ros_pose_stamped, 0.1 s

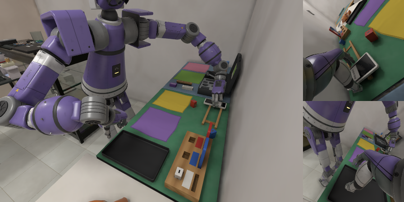R 260 -192 917, -17 -4 -99, -25 97 1, 64, tips 15 8 124, 24 86 126, 6 87 125, -10 41 66. L 472 428 833, 27 6 -96, -20 98 1, 76, tips 15 -1 125, 24 -92 126, 7 -92 126, -10 -40 66. Base. Camera 678 -409 1351, -57 61 -55, 74 67 -2
right_pose: {position: {x: 0.2597, y: -0.1918, z: 0.9169}, orientation: {x: 0.124, y: -0.989, z: 0.008, w: 0.085}}
right_gripper: {position: 0.0636}
right_thumb: {thumb_x: 0.0149, thumb_y: 0.0079, thumb_z: 0.1244}
right_index: {index_x: 0.0239, index_y: 0.0863, index_z: 0.1256}
right_middle: {middle_x: 0.0058, middle_y: 0.0867, middle_z: 0.1253}
right_ring: {ring_x: -0.0097, ring_y: 0.0405, ring_z: 0.0661}
left_pose: {position: {x: 0.4718, y: 0.4285, z: 0.8329}, orientation: {x: -0.098, y: 0.985, z: 0.016, w: 0.137}}
left_gripper: {position: 0.0759}
left_thumb: {thumb_x: 0.0151, thumb_y: -0.0009, thumb_z: 0.1247}
left_index: {index_x: 0.0239, index_y: -0.0920, index_z: 0.1256}
left_middle: {middle_x: 0.0068, middle_y: -0.0918, middle_z: 0.1257}
left_ring: {ring_x: -0.0103, ring_y: -0.0401, ring_z: 0.0660}
base: {forward: 0.0000, left: 0.0000, turn_left: 0.000}

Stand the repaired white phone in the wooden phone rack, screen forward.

right_pose: {position: {x: 0.2598, y: -0.1920, z: 0.9170}, orientation: {x: 0.124, y: -0.989, z: 0.008, w: 0.085}}
right_gripper: {position: 0.0640}
right_thumb: {thumb_x: 0.0150, thumb_y: 0.0075, thumb_z: 0.1244}
right_index: {index_x: 0.0239, index_y: 0.0864, index_z: 0.1256}
right_middle: {middle_x: 0.0058, middle_y: 0.0868, middle_z: 0.1253}
right_ring: {ring_x: -0.0097, ring_y: 0.0405, ring_z: 0.0660}
left_pose: {position: {x: 0.4723, y: 0.4286, z: 0.8262}, orientation: {x: -0.099, y: 0.985, z: 0.017, w: 0.138}}
left_index: {index_x: 0.0238, index_y: -0.0914, index_z: 0.1255}
left_middle: {middle_x: 0.0067, middle_y: -0.0919, middle_z: 0.1257}
left_ring: {ring_x: -0.0103, ring_y: -0.0400, ring_z: 0.0661}
